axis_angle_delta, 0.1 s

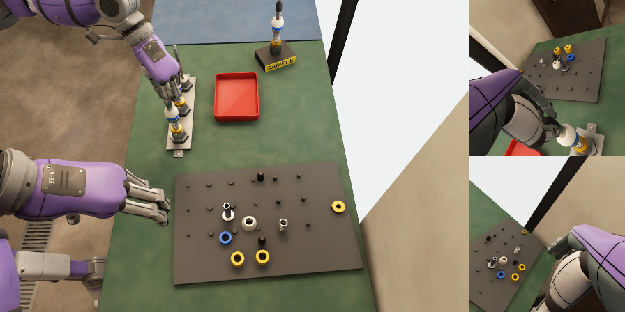R 418 -46 381, 0 0 -100, 100 0 0, 96, tips 15 -12 123, 21 106 124, 4 106 125, -13 107 122. L 469 318 188, 0 0 -100, -58 81 0, 8, tips 19 -36 124, 24 -59 125, 6 -58 125, -10 -43 56. Base. Camera 560 -245 806, 6 51 -86, 98 -17 -4

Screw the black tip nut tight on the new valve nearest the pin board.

right position: 0.0 0.0 0.0
left position: -0.1 0.0 0.0; rotation: -0.10 0.04 0.99 2.3; gripper: 0.0; thumb: -0.2 -0.6 -0.2; index: -0.1 0.4 -0.1; middle: 0.0 0.4 -0.2; ring: 0.0 0.0 0.0
base: 0.0 0.0 0.0
